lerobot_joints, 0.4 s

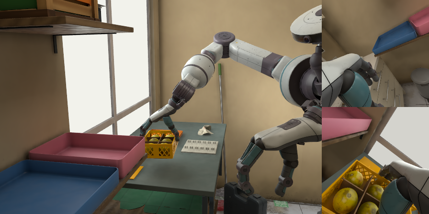R joints -25 130 39 117 59 -53 89, 731 -271 152, -1 0 -100, 98 -20 -1, 119, tips 22 -23 146, 30 139 146, 6 139 150. L joints 132 106 -93 136 62 -62 44, 536 489 273, 21 3 -98, -97 -13 -21, 59, tips 21 -18 154, 34 -97 155, 9 -98 155. Torso joints 415. Base. Camera 788 1089 574, -5 -98 -19, -100 5 -2
{"right_j1.pos": -25.3, "right_j2.pos": 130.0, "right_j3.pos": 39.0, "right_j4.pos": 116.9, "right_j5.pos": 59.1, "right_j6.pos": -52.8, "right_j7.pos": 89.2, "right_grip.pos": 100, "right_thumb_x.pos": 21.6, "right_thumb_y.pos": -23.4, "right_thumb_z.pos": 145.9, "right_index_x.pos": 29.8, "right_index_y.pos": 139.4, "right_index_z.pos": 146.4, "right_middle_x.pos": 6.0, "right_middle_y.pos": 138.6, "right_middle_z.pos": 149.7, "left_j1.pos": 132.0, "left_j2.pos": 105.8, "left_j3.pos": -92.8, "left_j4.pos": 136.4, "left_j5.pos": 62.0, "left_j6.pos": -61.7, "left_j7.pos": 44.4, "left_grip.pos": 50, "left_thumb_x.pos": 20.8, "left_thumb_y.pos": -17.9, "left_thumb_z.pos": 153.5, "left_index_x.pos": 33.9, "left_index_y.pos": -97.4, "left_index_z.pos": 154.5, "left_middle_x.pos": 9.1, "left_middle_y.pos": -98.1, "left_middle_z.pos": 154.6, "t1.pos": 414.7, "forward.pos": 0.0, "left.pos": 0.0, "turn_left.pos": 0.0}

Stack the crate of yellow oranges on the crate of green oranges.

{"right_j1.pos": -25.4, "right_j2.pos": 128.3, "right_j3.pos": 38.4, "right_j4.pos": 109.5, "right_j5.pos": 63.2, "right_j6.pos": -49.9, "right_j7.pos": 81.3, "right_grip.pos": 100, "right_thumb_x.pos": 19.9, "right_thumb_y.pos": -4.9, "right_thumb_z.pos": 150.9, "right_index_x.pos": 29.8, "right_index_y.pos": 126.0, "right_index_z.pos": 150.4, "right_middle_x.pos": 6.6, "right_middle_y.pos": 125.8, "right_middle_z.pos": 152.1, "left_j1.pos": 132.0, "left_j2.pos": 105.9, "left_j3.pos": -92.9, "left_j4.pos": 136.4, "left_j5.pos": 62.0, "left_j6.pos": -61.6, "left_j7.pos": 44.4, "left_grip.pos": 50, "left_thumb_x.pos": 20.8, "left_thumb_y.pos": -18.0, "left_thumb_z.pos": 153.6, "left_index_x.pos": 33.9, "left_index_y.pos": -98.4, "left_index_z.pos": 154.5, "left_middle_x.pos": 9.0, "left_middle_y.pos": -98.1, "left_middle_z.pos": 154.5, "t1.pos": 415.2, "forward.pos": 0.0, "left.pos": 0.0, "turn_left.pos": 0.0}
